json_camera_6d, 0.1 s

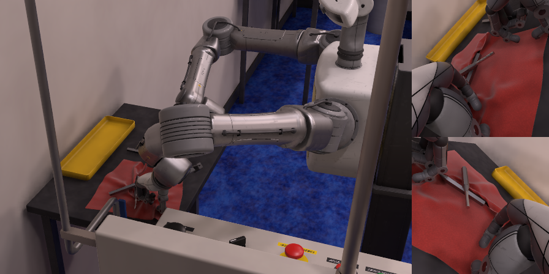R -101 112 1801, -1 84 54, -100 -2 2, 10, tips 17 32 122, 18 70 123, 7 47 80, -11 43 71. L -144 198 1665, -1 84 55, 67 41 -62, 11, tips 16 -31 122, 18 -71 124, 7 -47 80, -11 -43 71. Base. Camera 1067, 1 -84 -54
{"right": {"position": [-0.101, 0.112, 1.801], "rotation": [-0.032, 0.535, -0.844, -0.999, -0.022, 0.024], "gripper": 0.010, "thumb": [0.017, 0.032, 0.122], "index": [0.018, 0.070, 0.123], "middle": [0.007, 0.047, 0.080], "ring": [-0.011, 0.043, 0.071]}, "left": {"position": [-0.144, 0.198, 1.665], "rotation": [0.744, -0.358, 0.565, 0.668, 0.413, -0.619], "gripper": 0.011, "thumb": [0.016, -0.031, 0.122], "index": [0.018, -0.071, 0.124], "middle": [0.007, -0.047, 0.080], "ring": [-0.011, -0.043, 0.071]}, "base": [0.000, 0.000, 0.000]}

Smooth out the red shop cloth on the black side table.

{"right": {"position": [-0.086, 0.116, 1.800], "rotation": [-0.128, 0.531, -0.837, -0.992, -0.072, 0.105], "gripper": 0.011, "thumb": [0.016, 0.031, 0.122], "index": [0.018, 0.070, 0.124], "middle": [0.007, 0.048, 0.079], "ring": [-0.011, 0.043, 0.070]}, "left": {"position": [-0.144, 0.200, 1.666], "rotation": [0.743, -0.358, 0.565, 0.669, 0.409, -0.621], "gripper": 0.013, "thumb": [0.017, -0.032, 0.123], "index": [0.017, -0.073, 0.126], "middle": [0.006, -0.047, 0.079], "ring": [-0.011, -0.043, 0.071]}, "base": [0.000, 0.000, 0.000]}
